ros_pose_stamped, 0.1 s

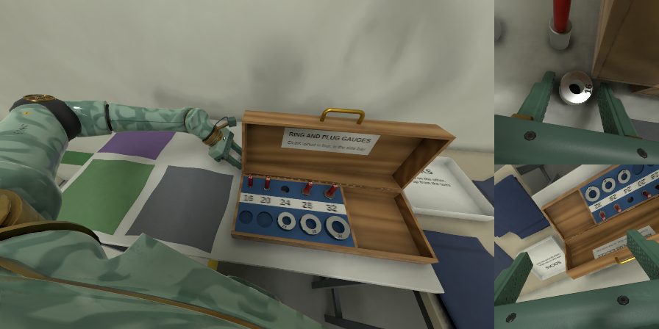R 295 -199 500, 12 1 -99, 0 100 1, 110. L 493 199 22, 17 -64 -75, -97 -25 0, 50. Base. Head 23 52. Camera 145 29 483, 57 24 -78, 39 -92 0
right_pose: {position: {x: 0.2953, y: -0.1990, z: 0.4998}, orientation: {x: 0.000, y: 0.998, z: 0.003, w: 0.062}}
right_gripper: {position: 0.1100}
left_pose: {position: {x: 0.4927, y: 0.1988, z: 0.0219}, orientation: {x: 0.738, y: -0.573, z: 0.281, w: 0.218}}
left_gripper: {position: 0.0497}
base: {forward: 0.0000, left: 0.0000, turn_left: 0.000}
head: {pan: 0.398, tilt: 0.901}

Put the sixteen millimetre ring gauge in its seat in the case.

right_pose: {position: {x: 0.2952, y: -0.1990, z: 0.4999}, orientation: {x: 0.000, y: 0.998, z: 0.003, w: 0.062}}
left_pose: {position: {x: 0.4931, y: 0.1966, z: 0.0215}, orientation: {x: 0.738, y: -0.573, z: 0.282, w: 0.218}}
head: {pan: 0.397, tilt: 0.903}
